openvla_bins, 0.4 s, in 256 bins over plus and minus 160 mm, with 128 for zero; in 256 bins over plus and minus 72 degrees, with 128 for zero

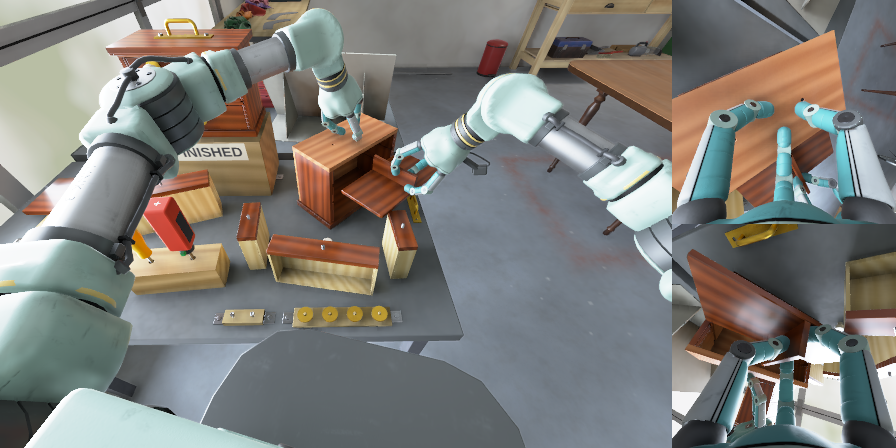R 162 -110 613, -43 31 85, -67 52 -53, 22, tips 0 -1 143, 23 18 145, -21 17 146. L 36 -233 665, 27 31 91, 51 -85 14, 29, tips 0 23 147, 20 -10 146, -19 -11 146. Base. Head 13 47. Camera 1322, 0 -68 -74

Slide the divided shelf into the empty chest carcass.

115 119 136 128 127 129 44 128 128 128 128 128 128 128 128 128 129 132 130 128 128 128 55 128 128 128 128 127 128 128 128 128 128 128 128 128 128
